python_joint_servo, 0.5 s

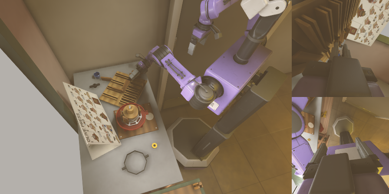R joints 156 14 78 107 4 -100 111, 259 40 432, 0 0 -100, 0 -100 0, 94. L joints 97 -9 24 64 -51 -110 -81, 565 235 73, 13 90 -42, -4 43 90, 17. Torso joints 799. Base. Camera -37 732 1085, 35 -38 -86, -71 -70 2
right.servo_j([2.726, 0.246, 1.363, 1.860, 0.076, -1.741, 1.943])
right.gripper.move(0.094)
left.servo_j([1.695, -0.150, 0.423, 1.123, -0.886, -1.916, -1.405])
left.gripper.move(0.017)
torso.move(0.799)
base.move(0.000, 0.000, 0.000)

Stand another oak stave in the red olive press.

right.servo_j([2.727, 0.247, 1.364, 1.859, 0.077, -1.742, 1.944])
left.servo_j([1.669, -0.093, 0.419, 1.125, -0.963, -1.875, -1.424])
